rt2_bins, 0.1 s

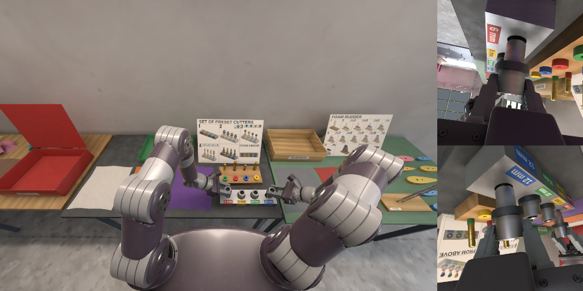R 354 -282 114, 43 61 -67, -82 58 0, 35. L 360 -49 113, 6 -77 -63, 100 7 0, 35. Base. Head 0 48. Camera 22 -2 838, 67 0 -74, 0 -100 0

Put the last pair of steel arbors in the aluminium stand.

0 129 129 126 128 127 128 186 128 127 126 128 128 128 255 128 128 128 128 128
